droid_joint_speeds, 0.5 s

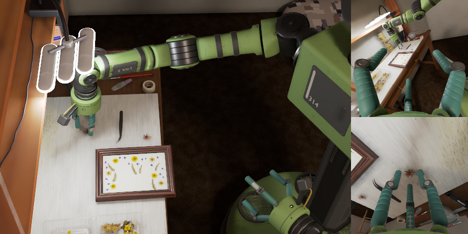R joints 71 35 -40 39 -132 96 -61, 611 -430 43, 7 -3 -100, 81 -59 7, 41. L joints 12 21 1 122 102 -79 135, 397 52 186, 8 -99 -7, -100 -8 1, 102. Torso joints 616. Camera 984 539 1346, -36 -51 -78, -83 56 2

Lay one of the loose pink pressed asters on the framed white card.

[0.06, -0.08, -0.03, -0.25, -0.01, -0.08, -0.10, 0.59, 0.00, 0.00, 0.00, 0.00, 0.00, 0.00, 0.00, 0.00, 0.000]
